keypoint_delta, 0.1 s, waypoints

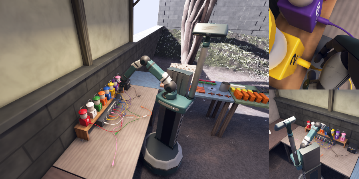R -211 848 1321, -57 73 -37, 26 59 76, 12, tips 17 29 106, 17 67 107, 6 45 70. Base. Camera 1752, 1 51 86, 100 -2 0

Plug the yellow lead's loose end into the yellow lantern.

R502500500501503503499497497t500500500i500498501m500499502 B500500500
